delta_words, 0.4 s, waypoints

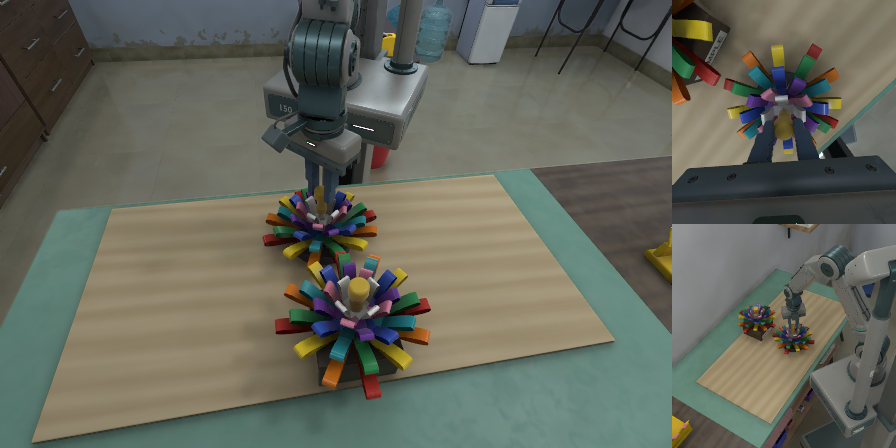R -8 403 445, 0 100 0, -80 0 60, 24. Base. Camera 545, 3 74 68, 100 -4 0

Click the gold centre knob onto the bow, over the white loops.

R down 6 near 1 close 13 B500500500
